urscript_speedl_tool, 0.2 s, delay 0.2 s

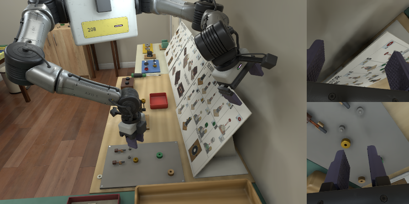R -94 531 580, 4 100 -3, 51 1 86, 30. L 242 283 517, 60 79 13, -65 57 -50, 94. Base. Camera 1415, -3 53 85, 100 5 0

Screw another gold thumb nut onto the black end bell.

speedl(in_tool([-0.005, -0.026, 0.018, 0.02, 0.05, -0.17]), a=5) # right
rq_move(172) # right
speedl(in_tool([0.000, 0.000, 0.000, 0.00, 0.00, 0.00]), a=5) # left
rq_move(0) # left
set_base([0.000, 0.000, 0.00])
